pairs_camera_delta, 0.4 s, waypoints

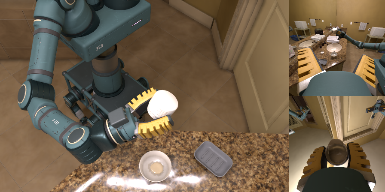R 38 28 580, 89 -44 -12, -31 -78 54, 49. L 302 -368 772, -55 72 -43, -83 -40 39, 87. Camera 890, 2 -57 -82

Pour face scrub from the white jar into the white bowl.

R: position x=-4 y=+94 z=+131 rotation rx=+0.5 ry=+0.5 rz=-0.4 grip=-9 | L: position x=-1 y=+2 z=-2 rotation rx=+0.1 ry=+0.0 rz=+0.0
